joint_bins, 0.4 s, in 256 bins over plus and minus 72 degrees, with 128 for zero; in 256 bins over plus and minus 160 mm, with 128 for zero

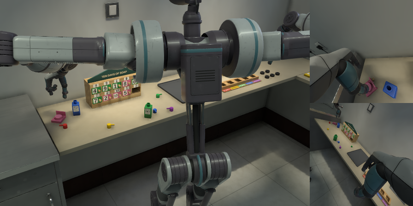R joints 87 116 -72 125 123 -56 -47, 385 -512 325, -1 0 -100, 67 74 0, 44, tips 21 13 153, 21 102 155, 9 54 93. L joints 64 99 -70 126 41 -70 104, 468 604 150, 0 -1 -100, -53 -85 1, 44, tips 22 -14 153, 22 -102 155, 9 -55 92. Torso joints 509. Camera -1004 349 897, 85 -16 -49, -18 -98 2

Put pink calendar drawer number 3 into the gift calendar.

128 128 128 128 128 128 127 96 128 128 128 128 128 128 128 128 128 121 117 123 120 119 122 148 95 128 128 128 128 128 128 128 128 128 128
